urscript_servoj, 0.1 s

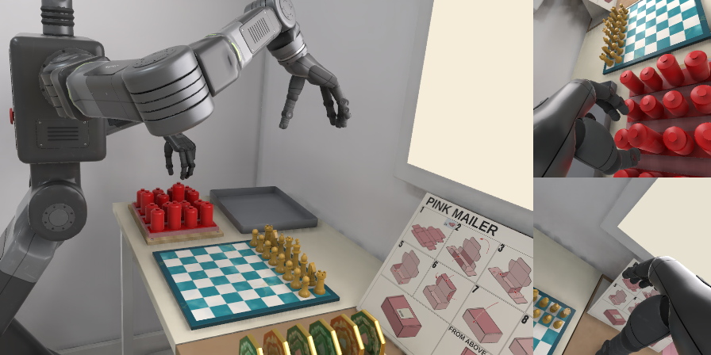R joints 110 76 -84 116 -100 80 -140, 431 -345 411, 4 0 -100, 100 0 4, 96, tips 15 -12 123, 21 106 124, 4 106 125, -13 107 122, -28 104 102. L joints -1 46 -1 127 72 -80 -32, 318 226 144, 2 -4 -100, -45 89 -4, 46, tips 15 -16 125, 24 -77 125, 6 -77 125, -10 -40 66, -21 -39 60. Torso joints 374. Base. Camera -52 -1155 565, 42 86 -28, 91 -42 7
servoj([1.9273, 1.3323, -1.4687, 2.0283, -1.7391, 1.4045, -2.4379]) # right
rq_move(0) # right
set_thumb([0.015, -0.012, 0.123]) # right
set_index([0.021, 0.106, 0.124]) # right
set_middle([0.004, 0.106, 0.125]) # right
set_ring([-0.013, 0.107, 0.122]) # right
set_little([-0.028, 0.104, 0.102]) # right
servoj([-0.0183, 0.7945, -0.0154, 2.2215, 1.2637, -1.3967, -0.5530]) # left
rq_move(133) # left
set_thumb([0.015, -0.016, 0.125]) # left
set_index([0.024, -0.077, 0.125]) # left
set_middle([0.006, -0.077, 0.125]) # left
set_ring([-0.010, -0.040, 0.066]) # left
set_little([-0.021, -0.039, 0.060]) # left
set_torso([0.374])
set_base([0.000, 0.000, 0.0000])

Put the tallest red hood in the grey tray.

servoj([1.9281, 1.3307, -1.4674, 2.0277, -1.7412, 1.4082, -2.4373]) # right
servoj([-0.0286, 0.7820, -0.0390, 2.2064, 1.2518, -1.3794, -0.5867]) # left
set_thumb([0.015, -0.016, 0.124]) # left
set_ring([-0.010, -0.040, 0.065]) # left
set_little([-0.022, -0.040, 0.060]) # left
